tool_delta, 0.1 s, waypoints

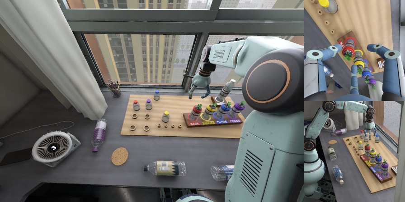R 275 447 459, 1 100 -1, 82 -1 57, 72, tips 0 -44 146, 38 22 146, -38 22 146. Base. Camera 691, 0 74 67, 100 0 0

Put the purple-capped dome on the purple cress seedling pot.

R556452523500501500501t500499500i501500500m499501500 B500501500
